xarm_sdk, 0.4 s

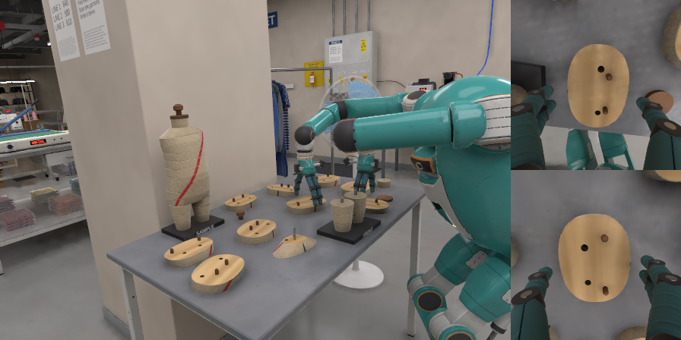R 495 -207 768, 0 0 -100, -51 86 0, 126, tips 0 -74 146, 12 72 147, -12 72 146. L 282 -175 780, 0 0 -100, -52 -85 -1, 120, tips 0 69 146, 12 -68 147, -12 -67 147. Base. Camera 534 1041 1195, 12 -96 -24, -99 -10 -7
right.set_servo_cartesian([495.0, -207.1, 768.2, 180.0, -0.1, -149.2])
right.set_gripper_position(850)
right.move_thumb(0.0, -73.5, 145.8)
right.move_index(11.5, 72.1, 146.7)
right.move_middle(-11.5, 72.4, 146.4)
left.set_servo_cartesian([281.5, -175.2, 780.3, -179.7, 0.0, -31.3])
left.set_gripper_position(806)
left.move_thumb(0.0, 68.9, 145.5)
left.move_index(11.5, -68.3, 146.9)
left.move_middle(-11.5, -67.2, 147.0)
base.move(0.0, 0.0, 0.0)

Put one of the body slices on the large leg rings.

right.set_servo_cartesian([495.0, -207.1, 768.3, 180.0, 0.0, -149.3])
right.move_thumb(0.0, -74.0, 145.9)
right.move_index(11.5, 72.1, 146.8)
right.move_middle(-11.5, 71.9, 146.3)
left.set_servo_cartesian([279.1, -176.8, 768.0, -180.0, -0.1, -31.6])
left.set_gripper_position(811)
left.move_middle(-11.5, -67.6, 146.9)
base.move(0.0, -0.1, 0.0)
